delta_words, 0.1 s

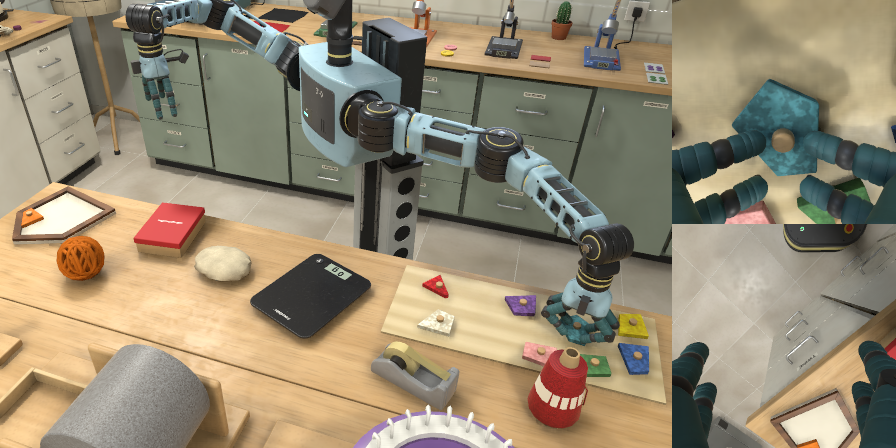R -463 634 1433, 0 100 0, 45 0 -89, 112, tips 19 -66 131, 19 66 131, -19 66 131, -19 -66 131. L 469 842 800, -3 100 -4, 84 0 -55, 23, tips 19 20 108, 19 -19 108, -19 -19 109, -19 19 109. Base. Camera 851, 0 58 81, 100 0 0

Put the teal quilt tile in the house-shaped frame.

R right 0i500500500 L down 2 tipaway 0 close 1t500498501i500501501m500502500r500498500
